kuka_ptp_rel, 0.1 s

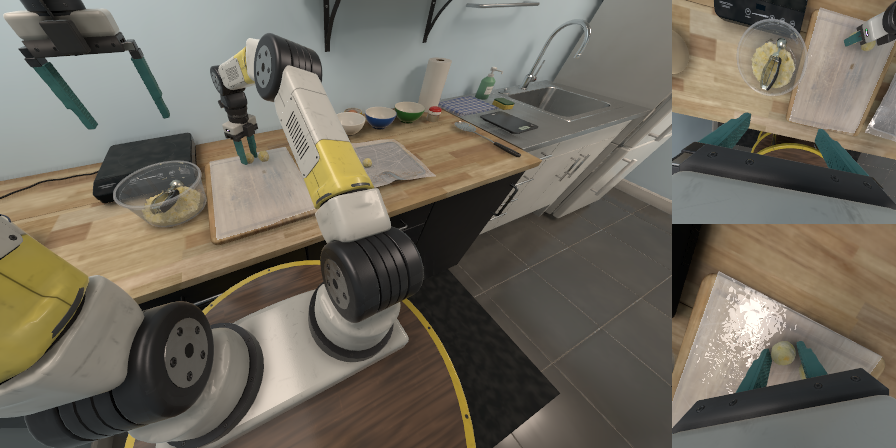R joints -4 57 14 55 -21 68 -21, 772 -44 40, 5 4 -100, 63 -78 0, 45. L joints -11 5 -2 91 -9 86 10, 501 148 323, 0 0 -100, 0 -100 0, 110. Camera -62 -32 496, 62 -28 -73, -41 -91 0

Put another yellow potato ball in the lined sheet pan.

R: PTP_REL {A1 0.01, A2 0.10, A3 -0.02, A4 -0.04, A5 0.00, A6 -0.06, A7 -0.02}
R: GRIP(43.4)
